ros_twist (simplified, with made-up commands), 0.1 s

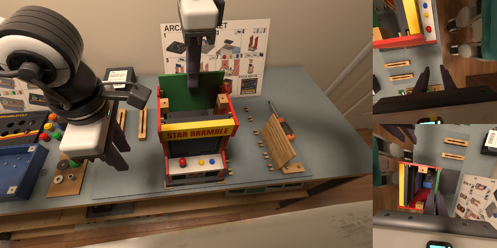R 448 -67 292, 0 0 -100, 100 -3 0, 5. L 324 110 195, 0 0 -100, -100 3 0, 35. Base. Head -8 54. Camera 143 -10 547, 58 -8 -81, -14 -99 0

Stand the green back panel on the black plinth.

right_twist: {linear: {x: 0.001, y: -0.001, z: -0.161}, angular: {x: 0.00, y: 0.00, z: 0.00}}
right_gripper: {position: 0.000}
left_twist: {linear: {x: 0.000, y: 0.000, z: 0.000}, angular: {x: 0.00, y: 0.00, z: 0.00}}
left_gripper: {position: 0.035}
cmd_vel: {linear: {x: 0.000, y: 0.000}, angular: {z: 0.00}}
head: {pan: 0.00, tilt: 0.00}
